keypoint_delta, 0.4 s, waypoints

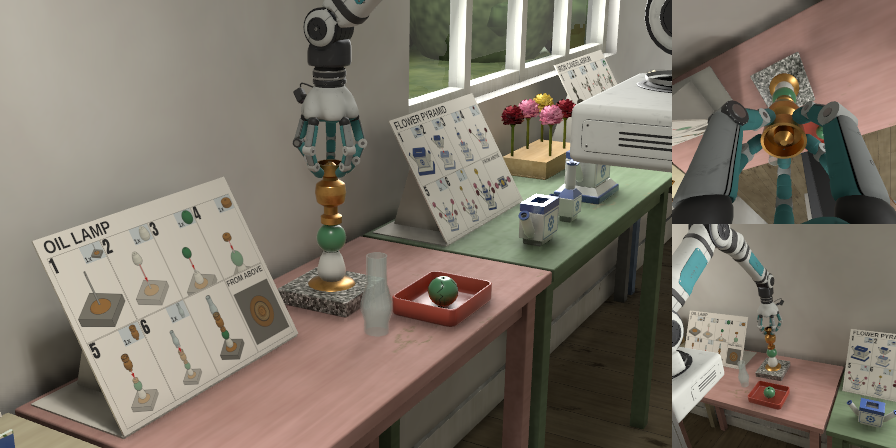R -15 430 1759, 0 100 0, 94 0 -34, 45, tips 0 -30 146, 29 -10 146, 18 25 146, -18 25 146, -30 -10 146. Camera 687, 0 29 96, 100 1 0

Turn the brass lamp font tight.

R501499500495501500504500500t500498499i502500500m501502500r499502500l498500500
